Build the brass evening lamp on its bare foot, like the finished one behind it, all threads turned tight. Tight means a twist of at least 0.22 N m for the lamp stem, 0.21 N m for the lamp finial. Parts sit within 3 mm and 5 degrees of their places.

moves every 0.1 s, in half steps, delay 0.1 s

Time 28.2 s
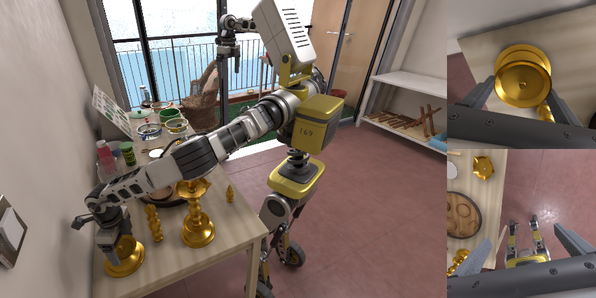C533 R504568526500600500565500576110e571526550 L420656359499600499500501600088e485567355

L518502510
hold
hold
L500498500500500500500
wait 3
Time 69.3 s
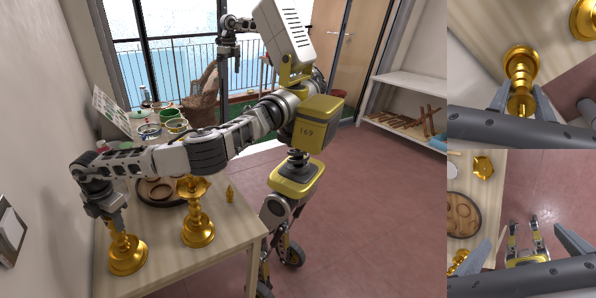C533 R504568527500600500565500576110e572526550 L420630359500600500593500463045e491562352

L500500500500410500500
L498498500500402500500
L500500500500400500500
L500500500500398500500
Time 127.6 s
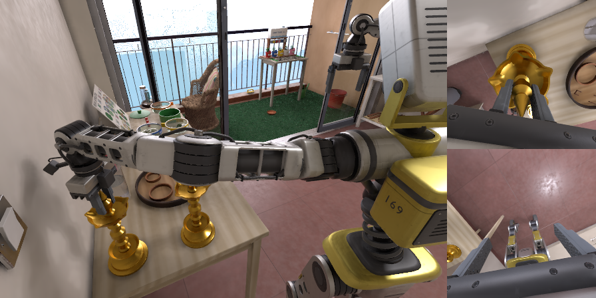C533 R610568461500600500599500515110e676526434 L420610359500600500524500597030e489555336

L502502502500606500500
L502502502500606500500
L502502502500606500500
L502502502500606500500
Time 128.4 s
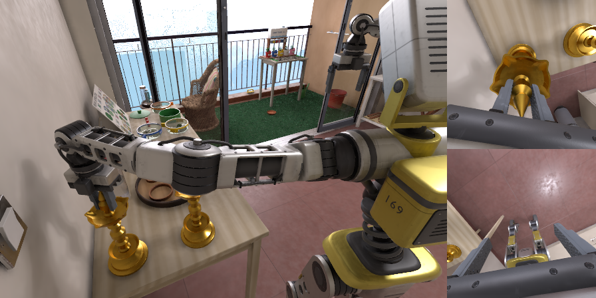C533 R610568461500600500599500515110e676526435 L420610359500600500595500469030e488559335

L502502502500600500500
L502502502500588500500
L502502502500554500500
L502502502500520500500
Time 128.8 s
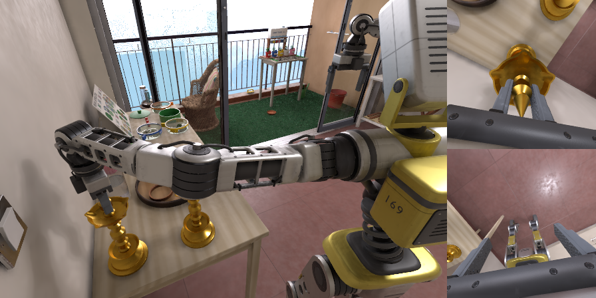C533 R610568461500600500599500515110e676526435 L420610359500600500563500422030e488560335

hold
hold
L502502502500480500512
L502502502500458500500
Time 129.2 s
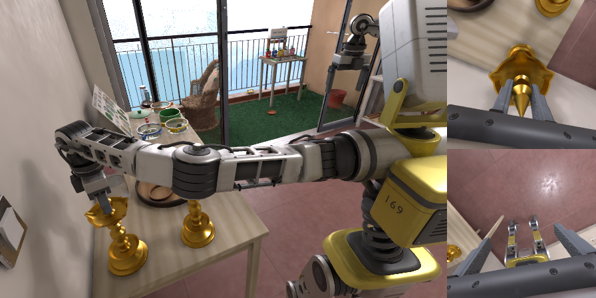C533 R610568461500600500599500515110e676526435 L420610359500600500564500423030e488560335

L502502502500428500500
L502502502500406500500
L500502500500394500500e506488501
L500500498500394500500
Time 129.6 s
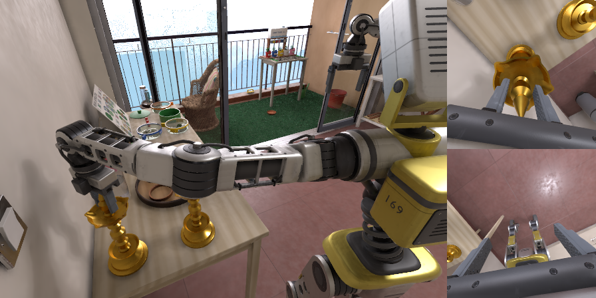C533 R610568461500600500599500514110e676526434 L420611360500600500597500474042e488559335

L500498498500394500500
L500498500500394500500
L500500500500394500500
L500500500500394500500
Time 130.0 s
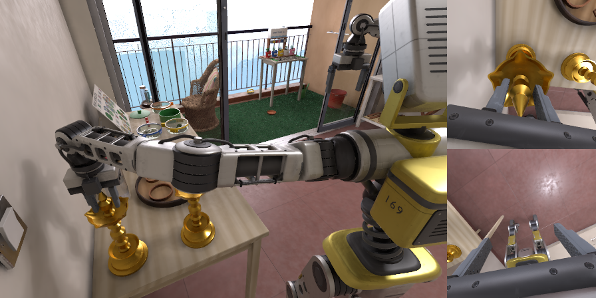C533 R610567461500600500599500515110e676526434 L421610360500600500591500541042e488557335

L500500500500396500500
L500500500500396500500e503486505
L498500500500394500500
L500500500500394500500
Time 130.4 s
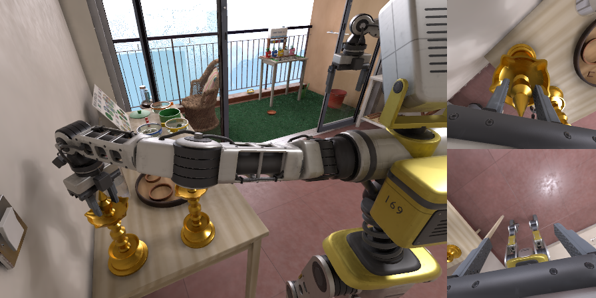C533 R610568461500600500599500515110e676526434 L420611360500600500527500596042e489555336

L500500502500394500500
L500500500500394500500
L500500500500396500500
L500500498500396500500
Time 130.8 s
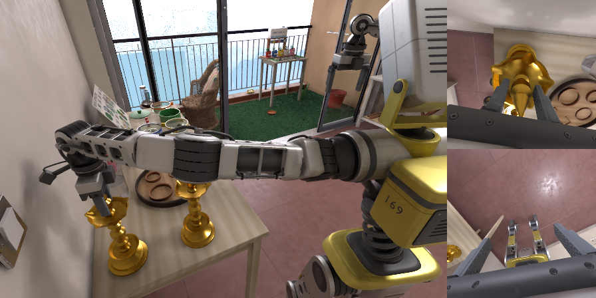C533 R610568461500600500599500515110e676526434 L420611360500600500460500592042e489554337

L500500500500394500500e503486507
L500500500500394500500
L500500500500394500500
L500500500500394500500
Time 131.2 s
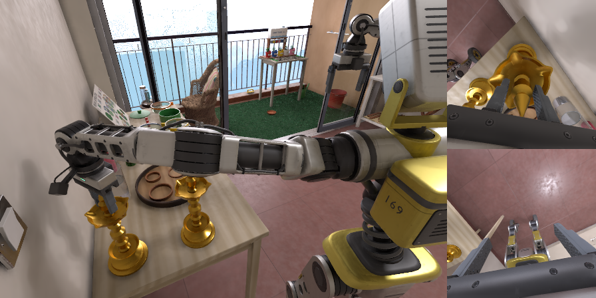C533 R610568461500600500599500515110e676526434 L420611360500600500407500538042e489551338

L500500500500396500500e504484509
L500498500500396502500
L500498500500394500500
L500500500500396500500
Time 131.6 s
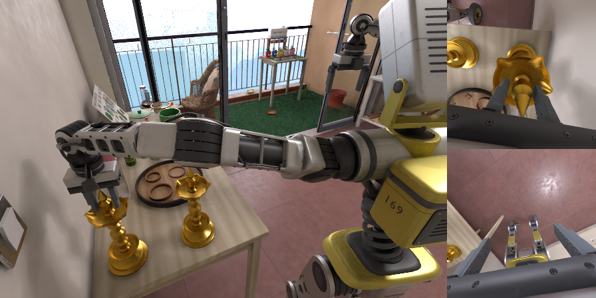C533 R610568461500600500599500515110e676526434 L421610360500600500412500453042e490548340

L500502500500402500500
L500500502500412500500
L500498500500446500500
L500500500500480500500
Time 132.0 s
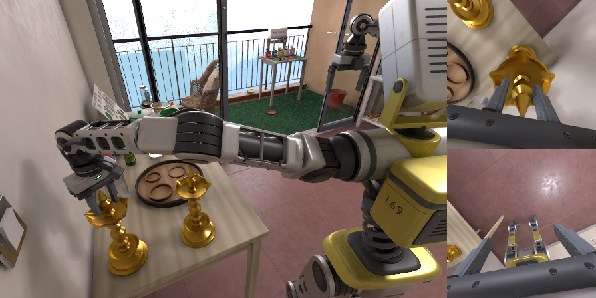C533 R610568461500600500599500515110e676526434 L420611360500600500451500413042e490547341

hold
hold
L500500500500520500460
L500500500500544500460e500500500
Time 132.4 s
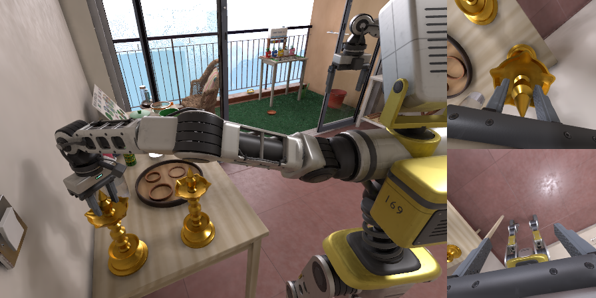C533 R610568461500600500599500515110e676526434 L420611360500600500453500412038e490546342

L500500502500572500469
L500500502500592500500
L500500502500604500500
L502500502500606500500
